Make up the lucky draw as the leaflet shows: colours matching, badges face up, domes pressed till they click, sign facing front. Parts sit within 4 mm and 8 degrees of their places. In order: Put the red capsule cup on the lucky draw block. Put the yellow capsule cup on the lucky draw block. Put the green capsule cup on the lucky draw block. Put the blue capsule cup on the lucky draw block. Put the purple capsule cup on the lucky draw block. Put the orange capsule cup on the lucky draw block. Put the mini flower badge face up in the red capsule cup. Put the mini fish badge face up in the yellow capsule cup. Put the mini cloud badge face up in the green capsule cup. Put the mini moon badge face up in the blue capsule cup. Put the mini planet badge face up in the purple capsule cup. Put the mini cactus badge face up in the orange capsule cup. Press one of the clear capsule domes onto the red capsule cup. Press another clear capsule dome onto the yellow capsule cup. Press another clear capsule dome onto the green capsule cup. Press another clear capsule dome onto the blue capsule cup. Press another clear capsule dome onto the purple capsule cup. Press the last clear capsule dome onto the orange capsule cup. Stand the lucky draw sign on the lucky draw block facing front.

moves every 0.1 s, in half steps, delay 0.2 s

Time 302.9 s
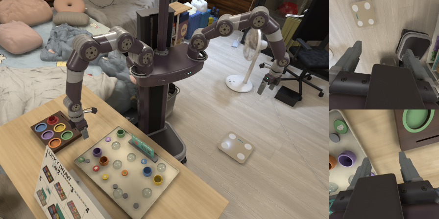C546 R412735420499600500428499570063e433613440 L672707500500600500413500452094e625602516

R597500450500466498500
R598502448500466498500
R598502448498466498500
R598504448498466498500
R598504448498468498500
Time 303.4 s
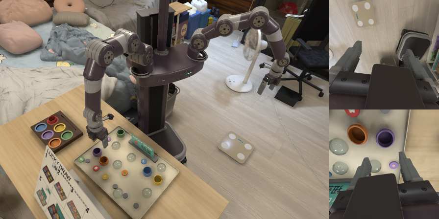C546 R439735406499600500410499544063e451613429 L672707500500600500413500452094e625602516

R598504448498468498500
R598504448498468498500
R598506448500470498500
R596506447500470500500
R596506447498472500500
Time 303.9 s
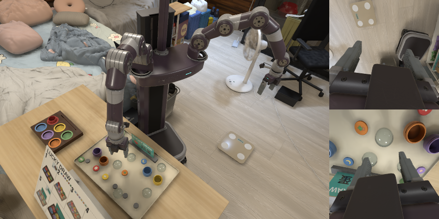C546 R465737392500600500401500515063e471616421 L672707500500600500413500452094e625602516

R598504448498474498500
R598504448498476498500
R597506450498478498500
R595508449498480498500
R588510452498482498500
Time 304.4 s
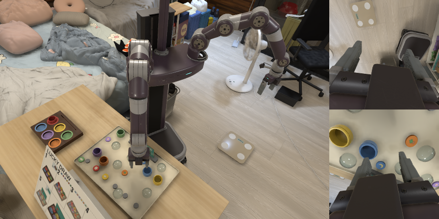C546 R489738380499600500400499492063e485622417 L672707500500600500413500452094e625602516

R570518462498486498500
R546522475498492498500
R523514489
hold
R498498500
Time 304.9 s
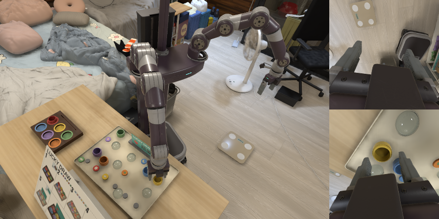C546 R510742369500600500402500478063e498634415 L672707500500600500413500452094e625602516

hold
hold
hold
R496510501
R494520501
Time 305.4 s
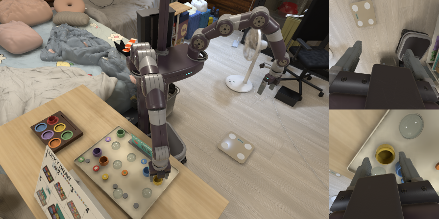C546 R511743368500600500402500478063e498635415 L672707500500600500413500452094e625602516

R496526501
R498524502
R500520502
R500510500
R498504502
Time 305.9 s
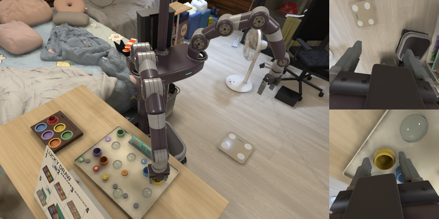C546 R510749368500600500402500478063e498640414 L672707500500600500413500452094e625602516

hold
hold
R500498502500500500460
R500498502500500500460
R498498502500500500460
R498498502500500500490
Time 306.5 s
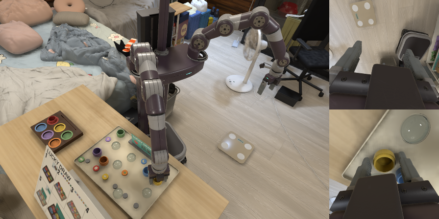C546 R510750368500600500402500478047e498641414 L672707500500600500413500452094e625602516

R498494502500500500490
R500476502500500500490
R495456503
R475444513500502500500
R451446526502508500500
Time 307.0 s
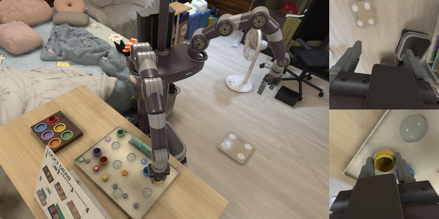C546 R510745368500600500402500478046e498636414 L672707500500600500413500452094e625602516

R428462537502514500500
R410480544502516500500
R404490546502520500500
R403494548502522500500
R403496550500524502500
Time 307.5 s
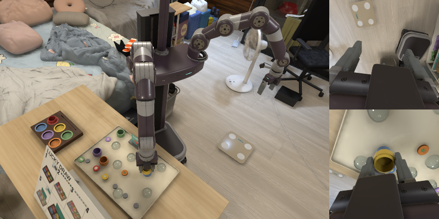C546 R491736378501600500400501491046e486621417 L672707500500600500413500452094e625602516

R403496550500526502500
R403496550502528500500
R403496548502530500500
R403496548502530502500
R403496550502530502500
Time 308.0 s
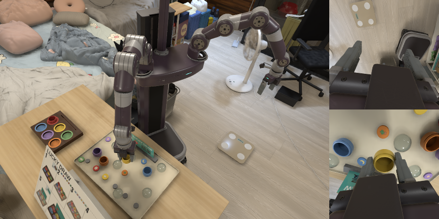C546 R467735390501600500401501513046e472616421 L672707500500600500413500452094e625602516

R405496551502532500500
R405496549500532500500
R403498550500532502500
R403500550502532502500
R403500550502534502500
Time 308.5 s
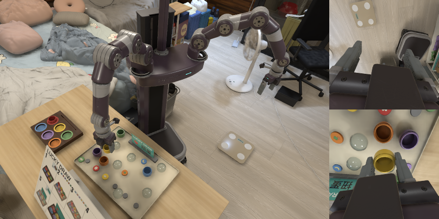C546 R439734404501600499410501544046e450613429 L672707500500600500413500452094e625602516

R403502548502534502500
R403504548502532500500
R403504550500530500500
R403502550500530502500
R405502551502530502500
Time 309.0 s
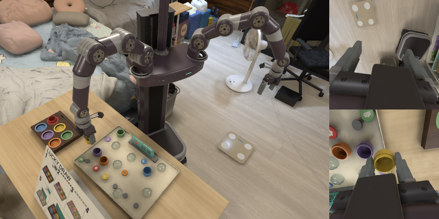C546 R413735416501600500427501569046e433615440 L672707500500600500413500452094e625602516

R405504551502528502500
R405504551500526502500
R403504550500524502500
R403504550502522502500
R407506549502520502500
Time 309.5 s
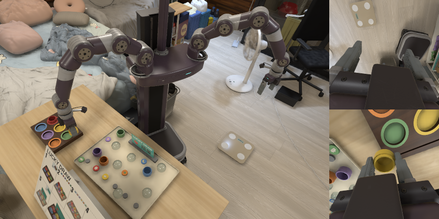C546 R387736429501600499447501585046e419621451 L672707500500600500413500452094e625602516

R412510546500518502500
R431516536500512502500
R454520525502508502500
R479514514
R493504505
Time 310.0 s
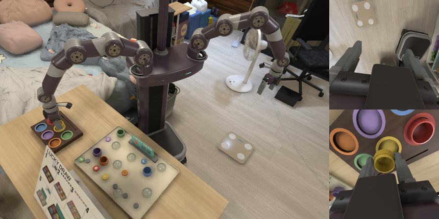C546 R367740439500600500459500591046e410632459 L672707500500600500413500452094e625602516

R500500502500500500500
hold
hold
R502508502
R502516502
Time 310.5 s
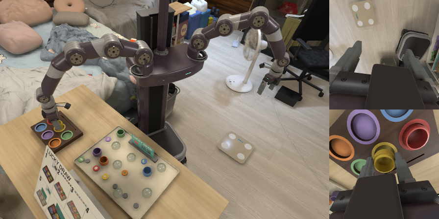C546 R366741440500600500459500591046e409633460 L672707500500600500413500452094e625602516

R500520502
R500518502
R500512500
R500506500500500500517
hold
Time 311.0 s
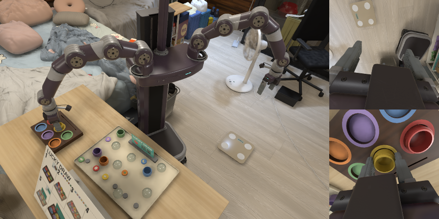C546 R366745440500600500459500591046e409636459 L672707500500600500413500452094e625602516

hold
hold
R502494502
R502470502
R504448501
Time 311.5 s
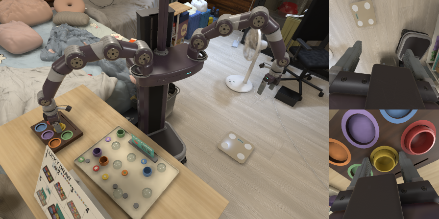C546 R366746440500600500459500591063e409637459 L672707500500600500413500452094e625602516

R525456499500496500500
R551476499500492500500
R574486498500488500500
R593492498500484500500
R601496498500478498500
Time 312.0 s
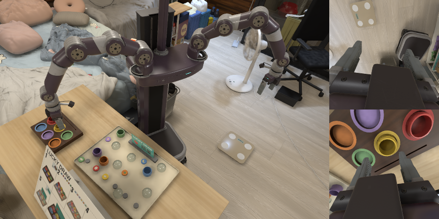C546 R376737440499600500455500589063e413624458 L672707500500600500413500452094e625602516

R603498498500474498500
R603500498500474498500
R601500498500474498500e532472474 Le500502500
R601502496500472498500
R601504496498470498500
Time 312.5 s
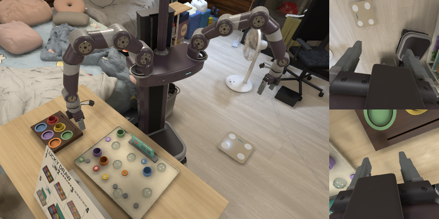C546 R401736439499600500437499578063e422615454 L672707500500600500413500452094e625602516

R603506498500470498500
R603506498500472498500
R601506498500474498500e543498454 Le500502500
R601508498500476500500e548502451
R599512497500480500500e558510451
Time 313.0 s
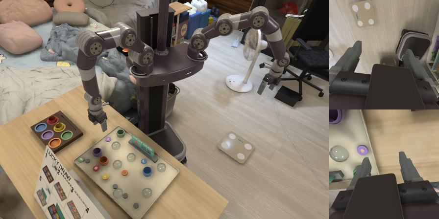C546 R429738438500600500419500558063e433611446 L672707500500600500413500452094e625602516

R593514498498482498500e561516456
R572520499498488498500e547522461
R547522500498492498500
R522516501
hold
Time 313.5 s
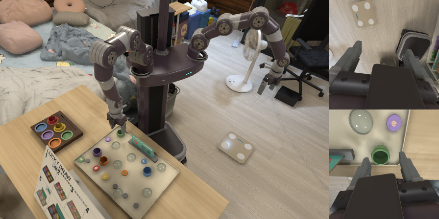C546 R454742438499600500410499544063e450615431 L672707500500600500413500452094e624602516

R498500500
hold
hold
hold
R498510500
R496520499
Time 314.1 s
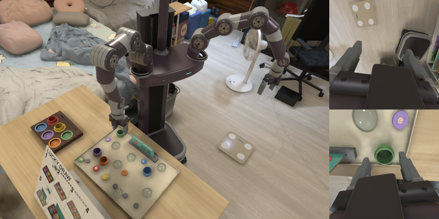C546 R454743437500600500410500544063e450616431 L672707500500600500413500452094e624602516

R498524502
R498522502
R500516502
R500510502
hold
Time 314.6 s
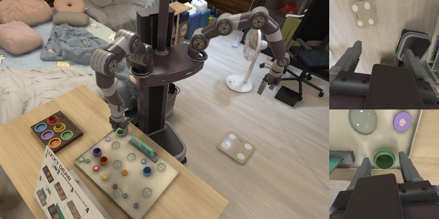C546 R454748437500600500410500544063e449621429 L672707500500600500413500452094e624602516

hold
R498500502500500500460
R500500502500500500460
R500498502500500500460
R500498502500500500490
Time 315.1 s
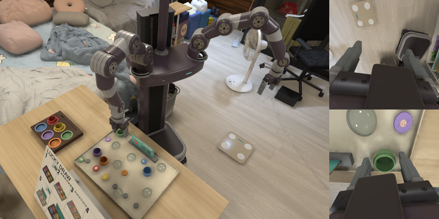C546 R454750437500600500410500544058e449623429 L672707500500600500413500452094e624602516

R498496502500500500490
R490480500500502500490
R478462499
R449466497500508500500
R420476491500514500500
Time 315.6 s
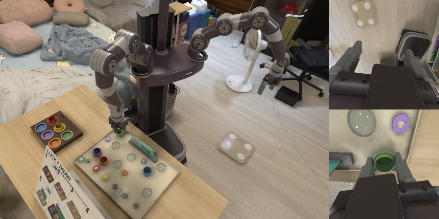C546 R453747437500600500410500545046e448621430 L672707500500600500413500452094e624602516

R404484489502518500500
R396486487502522500500
R395486485500524500500
R396488487500526502500
R398490490500528502500
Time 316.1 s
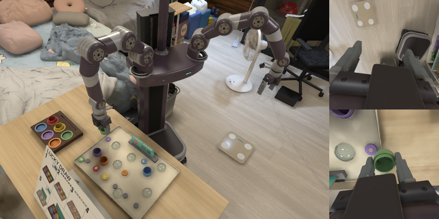C546 R426740433501600500420500560046e433614441 L672707500500600500413500452094e625602516

R394490489500528502500
R394490489500526500500
R396492489500524500500
R398494490500522502500
R404498489500520502500
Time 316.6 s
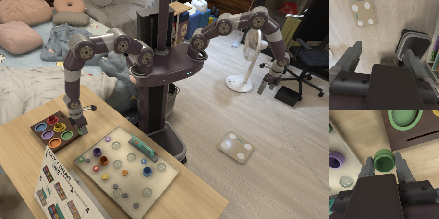C546 R398738430501600500437501578046e421618448 L672707500500600500413500452094e625602516

R424508491500514502500
R450516495500508502500
R474512496
hold
hold
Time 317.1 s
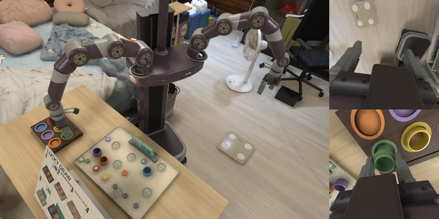C546 R380741428501600500447500585046e415627450 L672707500500600500413500452094e624602516

hold
hold
R502508500
R502518502
R500520502
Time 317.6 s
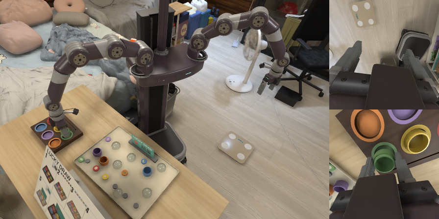C546 R380741427500600500447500584046e415627450 L672707500500600500413500452094e624602516

R500518502
R500512500
R502508500500500500517
hold
hold
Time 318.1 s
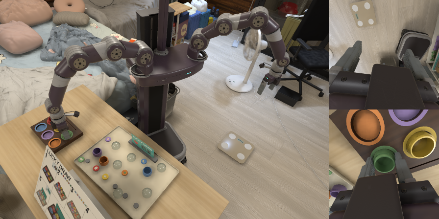C546 R380746427500600500446500584046e414632450 L672707500500600500413500452094e624602516

hold
R500494502
R500470502
R504448501
R524454493500496502500
R547472482500494502500
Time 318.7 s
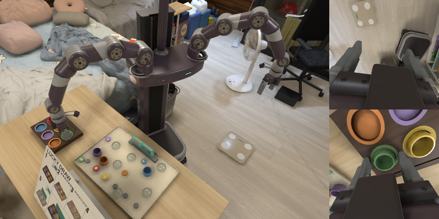C546 R380742427500600500447500584063e415627450 L672707500500600500413500452094e624602516

R570486470498490502500
R588492462498484502500
R595494460498482502500
R597496460498480502500
R596496462498476502500
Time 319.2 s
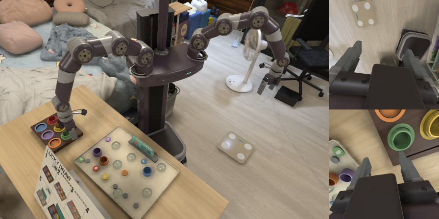C546 R395736421498600499440500580063e423619445 L672707500500600500413500452094e624602516

R596496462498474502500
R597498460496476501500
R597498460496474501500
R597498460496472501500
R597500460496472501500
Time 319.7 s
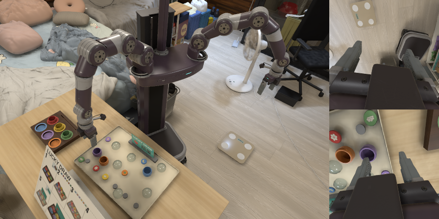C546 R424736409496600495423499563063e442613433 L672707500500600500413500452094e624602516

R597500458496472501500
R597502460494472501500
R597504458494474501500
R599504460496474501500
R599504460494474501500
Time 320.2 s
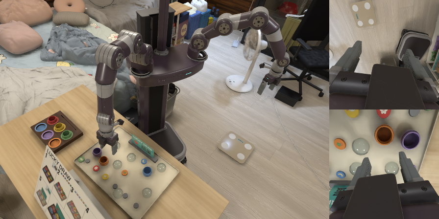C546 R451736398495599490409500541063e461613425 L672707500500600500413500452094e624602516

R599506460494476501500
R599506460496478499500
R599506460496478499500
R595508461494480499500
R590512465496484499500
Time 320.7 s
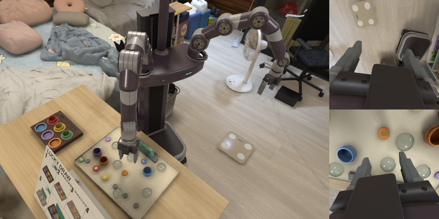C546 R478737387496599486402499520063e481616422 L672707500500600500413500452094e624602516

R570518472498490498500
R547522482498494498500
R523514491
hold
hold
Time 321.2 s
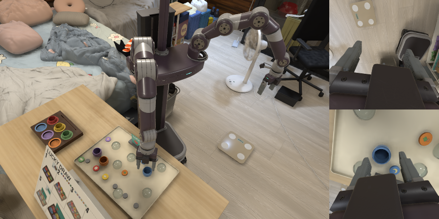C546 R496742380498599484400499509063e491623420 L672707500500600500413500452094e624602516

hold
R498510502
R498522502498498500500
R498528502
R498526502
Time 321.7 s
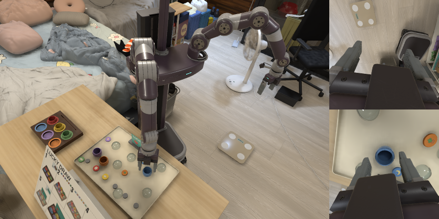C546 R497744379498599483400500509063e491625419 L672707500500600500413500452094e624602516

R500520502
R500512502
hold
hold
hold
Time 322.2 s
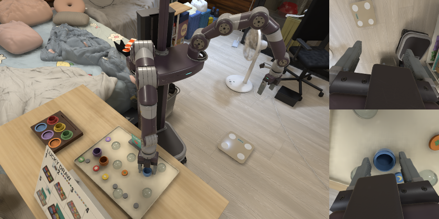C546 R497750379499598483400500508063e491629418 L672707500500600500413500452094e624602516

R498498502500502500460
R498498502500500500460
R498498502500500500460
R498500502500500500490
R498496502500500500490
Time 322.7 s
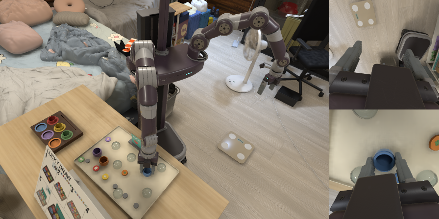C546 R496749379498598482400500509047e491629418 L672707500500600500413500452094e624602516

R490480506500502500490
R477462509
R451458518500506500500
R424464528500510500500
R408474535500512500500
